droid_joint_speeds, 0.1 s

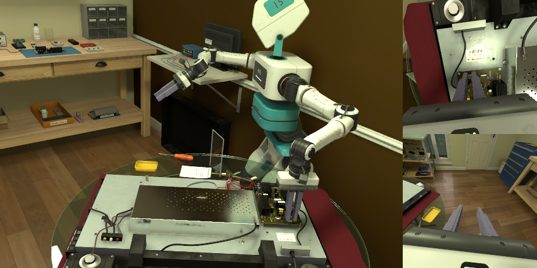R joints 92 25 -89 102 -141 73 76, 637 -38 268, 81 12 -58, 14 -99 -1, 44. L joints 93 108 -99 75 -91 83 50, 208 734 104, 0 4 -100, 99 -11 -1, 13. Torso joints 297. Base. Camera 719 1734 888, -16 -90 -42, -99 14 6

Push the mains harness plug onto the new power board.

[0.00, 0.00, 0.00, 0.00, 0.00, 0.00, 0.00, 0.66, -0.01, -0.02, -0.06, -0.02, 0.03, -0.07, 0.00, 0.97, 0.000, 0.000, 0.000, 0.00]
